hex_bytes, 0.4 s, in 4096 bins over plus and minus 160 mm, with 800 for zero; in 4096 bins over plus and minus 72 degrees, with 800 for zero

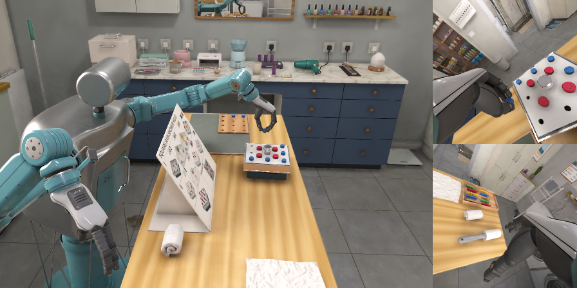R -229 515 573, 0 100 0, 71 0 -71, 96, tips 15 -12 123, 21 106 124, 4 106 125. L 201 615 1403, 0 100 0, -100 0 -2, 11, tips 15 -33 124, 24 -59 125, 7 -59 125. Base. Camera 1588, 0 44 90, 100 -1 0

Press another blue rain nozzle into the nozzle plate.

8008008008008008000008008008008008008008008008009507A89647F77FB81DFFF800800800800800800800800800800800800
